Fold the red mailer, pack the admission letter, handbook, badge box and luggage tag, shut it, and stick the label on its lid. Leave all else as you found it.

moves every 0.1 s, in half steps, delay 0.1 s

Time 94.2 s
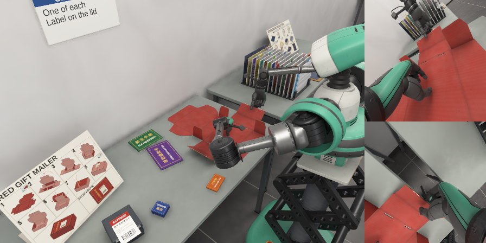C537 R596722572456569442541572555005t515532625i516560626m506543574r490540566l479540559e687655561 L554730527509597522462524411014t515473624i515432626m506457574r490460566l478461559e529664417

Rt500505500i501494500
Rt500505500i501494500 Lt496512502
Rt500505500i501495500
Rt500505500i500496499
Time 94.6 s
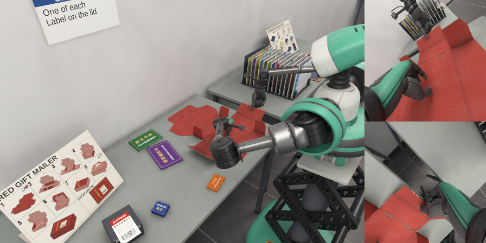C537 R596722572456569442541572555000t515538625i517554626m506543574r490540566l479540559e687655561 L554730527509597522462524411014t515473624i515432626m506457574r490460566l478461559e529664417

Rt500504498i500494498
Rt501511495i502486495m500500498r500500498l500500498
Rt502519492i504479491m500500497r500500497
Rt502522491i504478490m500500497r500500497l500500497
Rm500500497r500500497
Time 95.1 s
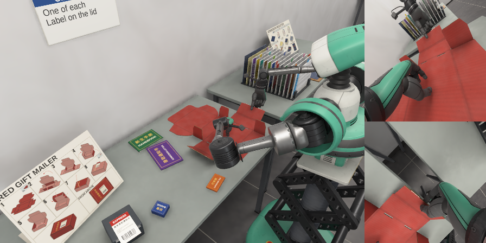C537 R596722572456569442541572555000t515539624i517552626m506544572r490540564l479540558e687655561 L554730527509597522462524411014t515473624i515432626m506457574r490460566l478461559e529664417

Rm500500497r500500497l501501498
R496502504500500498500m500500497r500500497l501501498
R492498499509500493500m500500497r500500497l500501498e489490505
R488492495519500486500
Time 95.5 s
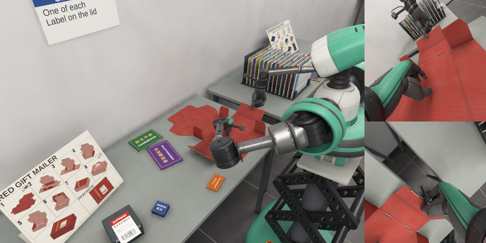C537 R596722572457569442542572555000t515539624i517552626m506544568r490540561l479540555e687655561 L554730527509597522462524411014t515473624i515432626m506457574r490460566l478461559e529664417

R485488490522500482500m500500497r500501497l500500498
R485490490520500484500
R485494490517500486500m500500497l500501498
R485494490517500486500
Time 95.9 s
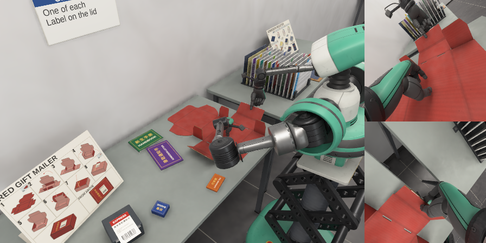C537 R594720571464580453548559564000t515539624i517552626m506544565r490541557l479541553e683653562 L554730527509597522462524411014t515473624i515432626m506457574r490460566l478461559e529664417

R483494490517498486500m500501498r499501499l500501499
R483496488517498486500
R481498488517500486500
R481498488517500486500
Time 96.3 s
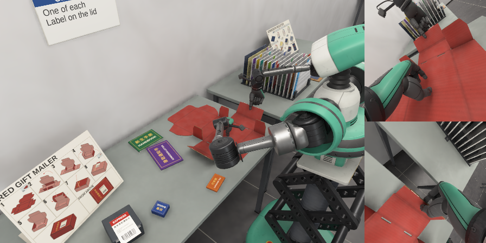C537 R593718569472589463553546571000t515540624i517552626m506545563r490542556l478542551e677653563 L554730527509597522462524411014t515473624i515432626m506457574r490460566l478461559e529664417

R478500482522500484500
R472500477526500480500
R468502473528500477500 Lt497511501
R470506475528498477500
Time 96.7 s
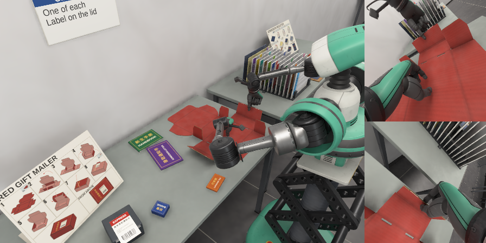C537 R590717566483596478558528577000t515539624i517552626m506545562r490542556l478542551e667653562 L554729527509597522462524411014t515473624i515432626m506457574r490460566l478461559e529664417

R478506482522498482500e441498488
R483504490515500487500
R487492493513500491500e467486493
R487478493511500491500e468472495
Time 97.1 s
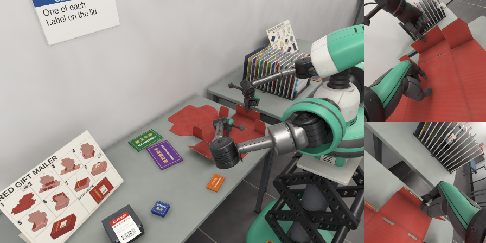C537 R587717562495600494560507580000t515539624i517552626m506545562r490542556l478542551e655653560 L554730527509597522462524411014t515473623i515432626m506457574r490460566l478461559e529664417

R483462490507500493500e470458497
R479458486e474456497 L500536498
R476460482e474456496
R472464479e473458493
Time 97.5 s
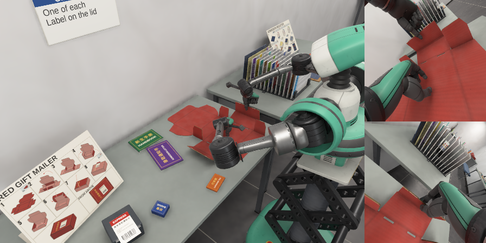C537 R584710560500600500560500580000t515539624i517552626m506545562r490542556l478542551e649646559 L554730527509597522462524411014t515473623i515432626m506457574r490460566l478461559e529664417

R468468475e469460489 Lt496511503
R466474473e463462484 Lt496510503
R465482470e460464480
R466488473500500500500e464468480
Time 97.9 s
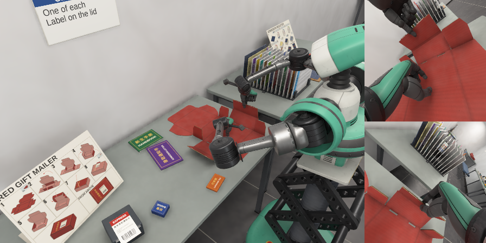C537 R579703554500600500560500580000t516539624i517552626m506545562r490542556l478542551e643638557 L554730527509597522462524410014t516473624i515432626m506457574r490460566l478461559e529664417

R476494482e473480485
Rt502519493i503482492r500501500
R505504515494498503500t500508497i501492497e515486508
R517506528487498509500t500499500i500501500r500499500e542480520 L502536498t495511501
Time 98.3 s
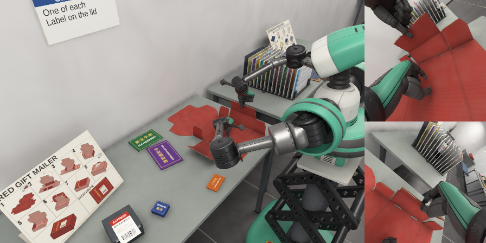C537 R575701550500600501560499580000t516538625i517552626m506545562r490542556l478542551e639632555 L554729527509597522462524410013t516473625i515432626m506457574r490460566l478461559e529664417

R528510539481500514500r500499500e562484528
R532514543478500516500 Lt495512501
R532518543478500516500t500500499i500500499
R530522541479500514500t500499500i500501500
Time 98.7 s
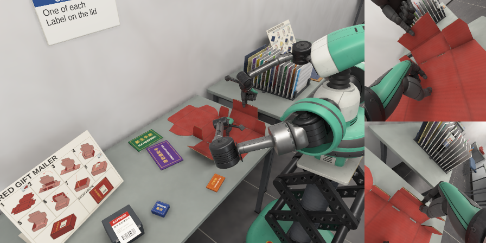C537 R580702555492599490559513580000t516537625i517554626m506545562r490541556l478542551e649631559 L554730527509597522462524410014t515473624i515432626m506457574r490460566l478461559e529664417

R532530543476500516500t500493500i499509500m500500502r500499502l500499501
R534534545474500518500t500497500i499507500r500498503l500500503
R529508537481500514500t500494500i499509499m500499507r500499506l501498505
R518470524t500491500i499509500m500499504r500500504l500499503 Lt496511501
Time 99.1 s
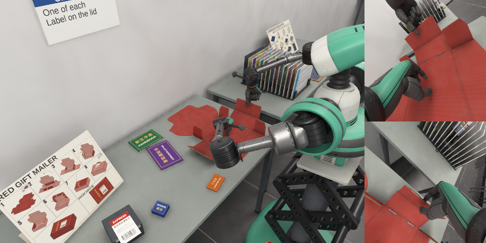C537 R587707563480595474556532576005t516532625i516560626m506545564r490540558l478541553e665635563 L554730527509597522462524410014t515473624i515432626m506457574r490460566l478461559e529664417

R508440517t499486500i499513500m500498505r500500502l501498503 Lt496510501
R507430515m500499504r500500502l501499503e520466498
R505450513t500495500i500506500l501499503e510476499 L500534496
R501478508m500501503r500500502e504486498 Lt496510502
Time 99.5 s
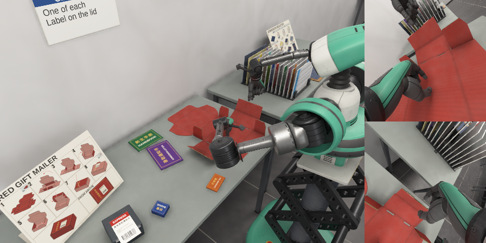C537 R591697566477593471555537575023t515520625i515573625m506542571r490540562l479539557e672631564 L554730527509597522462524410014t515473623i515432626m506457574r490460566l478461559e529664417

Rr500500502e502500500
Rm500501502l500500501 L500534498
R496508500r500500502
R493504467504496498500
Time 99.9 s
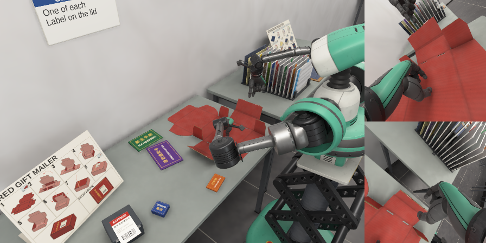C537 R591694567478593471555537575025t515519625i515575625m506543574r490540565l479539559e672630564 L554730527509597522462524410014t515473623i515432626m506457574r490460566l478461559e529664417

R491502423512490499500i500499500 Lt497510503
R488502392516488500500
R489502386518488500500t500501500
R501512390514488497500e450490493
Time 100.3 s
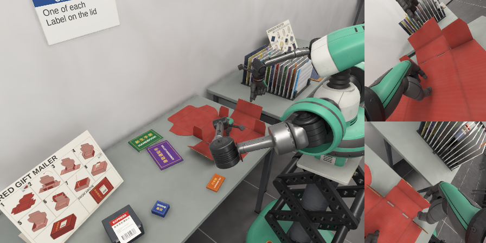C537 R590694553479595477551531580025t515519625i515575625m506544574r490540566l479539560e669629563 L554730527509597522462524410013t515472624i515432626m506457574r490460566l478461559e529664417

R516524397512490497500 Lt497511502
R535540413506494499500 Lt497512502
R547554432502496500500
R538560459
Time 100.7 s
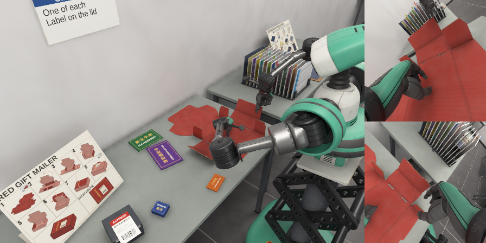C537 R594698531481597485546522586024t515520625i515574625m506544574r490540566l479539560e660629562 L554730527509597522462524411012t515472624i515432626m506457574r490460566l478461559e529664417

R520558482 L502538498
R504552496e490518499 L502538498t497512501
R500548502 L502536498t497512501
R497544506 Lt497513501
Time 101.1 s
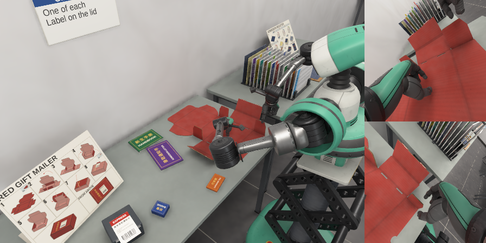C537 R600710525481597484545523586024t515520625i515574625m506544574r490540566l479539560e659634562 L554729527509597522462524410013t515473625i515432626m506457574r490460566l478461559e529664417

R497544506
R498530504
R498514504
Lt498511502
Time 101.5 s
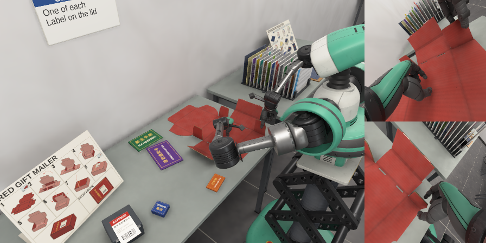C537 R600718525481597484545523586024t515520625i515574625m506544574r490540566l479539560e657638562 L554730527509597522462524411014t515474624i515432626m506457574r490460566l478461559e529664417

hold
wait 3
R496502502
hold
Lt498511502
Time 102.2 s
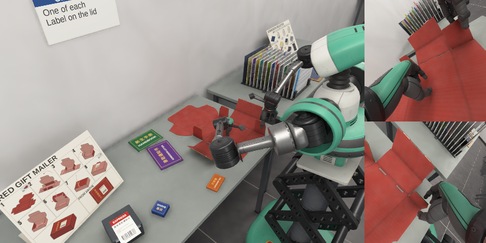C537 R600718525481597484545523586024t515520625i515574625m506544574r490540566l479539560e657638562 L554730527509597522462524411014t515473624i515432626m506457574r490460566l478461559e529664417

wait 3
Rt500503500i500497500
Rt500505500i500495500
Rt500505500i500495500
Rt500505500i500495500 Lt498510502
Rt500505500i500495500
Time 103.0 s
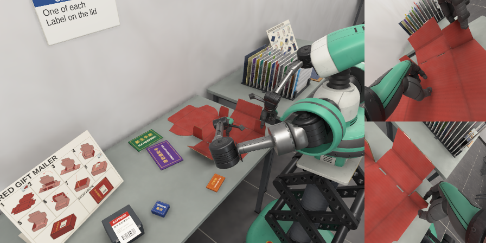C537 R600718525481597484545523586018t515524625i515570626m506544574r490540566l479539560e657638562 L554730527509597522462524411014t516473624i515432626m506457574r490460566l478461559e529664417

Rt500505500i500495500
Rt500505500i500495500
Rt500505500i500495500
Rt499505500i500494500
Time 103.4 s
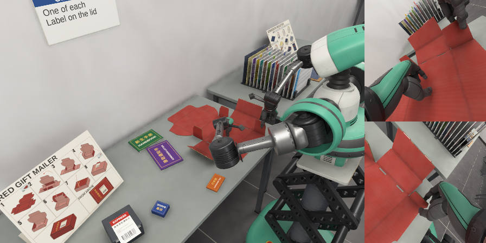C537 R600718525481597484545523586008t515531625i516563626m506544574r490540566l479539560e657638562 L554730527509597522462524411014t516473624i515432626m506457574r490460566l478461559e529664417

Rt499505500i500494500
Rt500505500i501494500
Rt500505500i501494500
Rt500506500i501494500
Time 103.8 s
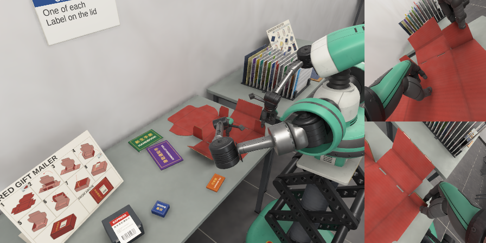C537 R600718525481597484545523586000t515536625i516557626m506544574r490540566l479539560e657638562 L554730527509597522462524411014t516473624i515432626m506457574r490460566l478461559e529664417

Rt500506500i500496500
Rt501512496i502487495m500500499r500501499l500500499
Rt503523489i505476488m500500497r500500497l501500497
Rt504531483i507467481
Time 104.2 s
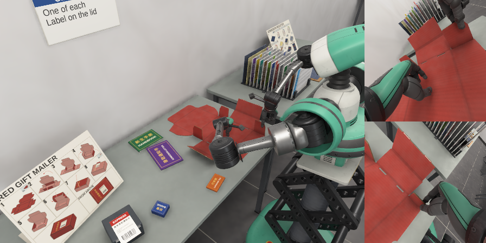C537 R600718525481597484545523586000t515539625i516554626m506544574r490540566l479539560e657638562 L554730527509597522462524411014t516473624i515432626m506457574r490460566l478461559e529664417

R493496507i507469482m500500497r500500497l501501497
R487490511t503532484i507469483m500500497r500500497l501500497
R482486516m500500497r500500497l500500498
R478486520t502531484m500500497r500500497l500500498
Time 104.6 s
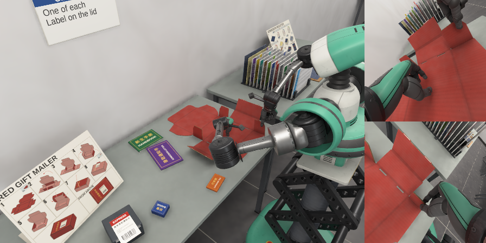C537 R599717526481597484545523586000t516540624i516553625m506544570r490540562l479540556e657638562 L554730527509597522462524411014t516473624i515432626m506457574r490460566l478461559e529664417

R473486526500500500500
R471486527i507468482m500500497r500501497l500501498
R467492529e492490497
R465496531m500500497l500501498e492490497 Lt499513502
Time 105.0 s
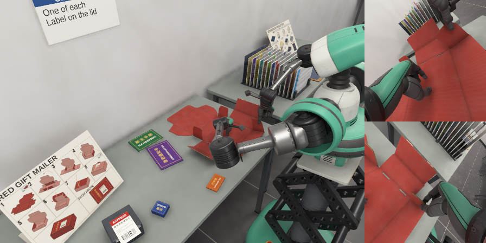C537 R595715530482597484546522586000t516541624i516554626m506544567r490540559l479540553e657637562 L554730527509597522462524411012t514471624i515432626m506457574r490460566l478461559e529664417

R465500533r500501499 L503536494t500514503
R465506533 Lt502514503
R463514533m500501498r499501499l500501499 Lt503515503
R463518533 Lt503517503
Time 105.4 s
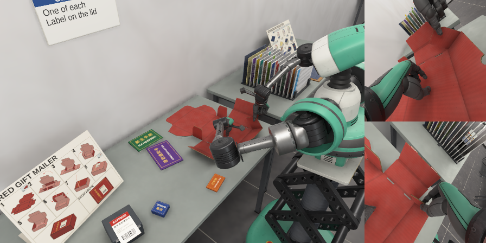C537 R589714535482597485546522586000t516541624i516553626m506544564r490541557l478541551e655635561 L554730527508597523462525411010t512469624i515432626m506457574r490460566l478461559e529665417

R467524533 L502538496t504518503
R471528529r500502499 Lt504518502
R475530526 Lt504519502
R478530522
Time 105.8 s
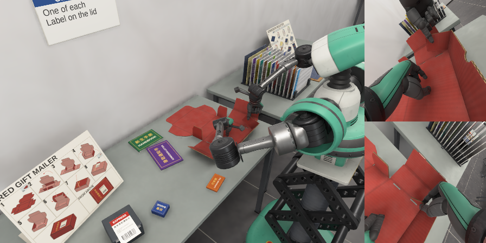C537 R583716541482597485545522586000t518540624i517552625m506545562r490542556l478542551e652637561 L554730527508597523462525411010t513470624i515432626m506457574r490460566l478461559e529665417

R482532518 Lt504520503
R487528513t499524489i505477488 Lt504520503
R497516506t499509497i501492497e498500500 Lt504521503
R506502497t499500500i500501500e500492500
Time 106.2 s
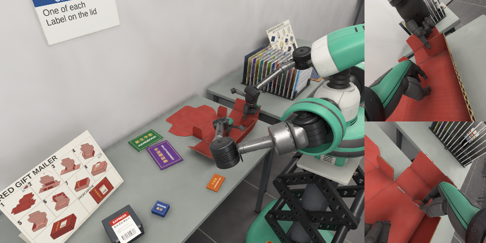C537 R579719544481597485545522586000t518539625i517551625m506545562r490543556l478542551e650639560 L554730527508597523462525411011t514470623i515432626m506457574r490460566l478461559e529665417

R513490489t500499500i500502500 Lt504521503
R517484486t500501499i500501500 Lt504522503
R520482484t500501499i500501500
R520482482t500499500i499502500
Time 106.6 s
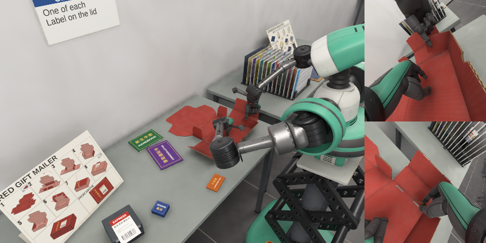C537 R582717542481597485545523586000t518537625i517553625m506545562r490543556l478542551e652637561 L554730527508597523462525411012t514471624i515432626m506457574r490460566l478461559e529665417

R520484480t499492500i498510500m500500502r500499502l500499501 Lt504522502
R522484480t498496500i499506500 Lt505522502
R520476482t498494500i499508500m500499507r500498506l501498505
R513462487t499491500i500509500m500499504r500499504l501499503 Lt505523503
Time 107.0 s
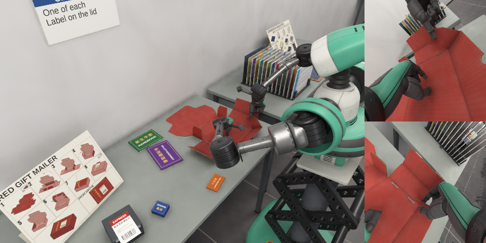C537 R587713537481597485545522586006t517532625i516560625m507545564r490542557l478541551e655635561 L554730528508597523462525411012t514471623i515432626m506457574r490460566l478461559e529665417

R507446495t499488500i499512500m500499506l501499505e512470501
R500440500i500509500m500500505r500498503
R498460502i500505500m500500505r500498504l500500504 Lt505523502
R496486502l500500502 L503540490
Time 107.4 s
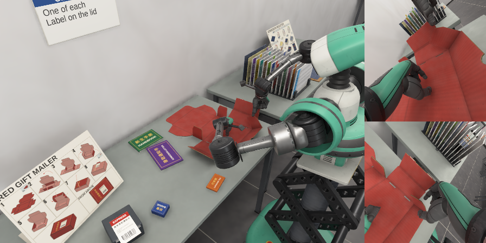C537 R589703535481597485545523586022t515521625i515572625m507544571r490541562l479539557e657630562 L554729528508597523462525411012t514472624i515432626m506457574r490460566l478461559e529665417

Rr500500502l500500502 Lt506523502
R496502504r500501501 Lt506524501
R491502509
R467500533503498508500
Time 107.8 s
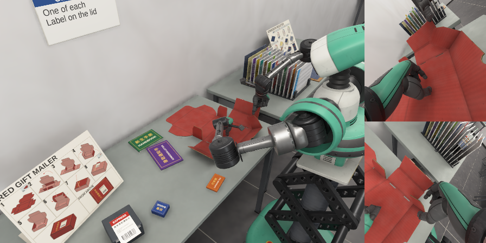C537 R589700535481597485545522586024t515519625i515574625m507544574r490540566l478539560e657629562 L554730528508597523462525411012t515472624i515432626m506457574r490460566l478461559e529665417

R438500560507498515500
R422500575510498519500e488500497
R418500576510496519500e486498497
R418500578510496519500e484502496
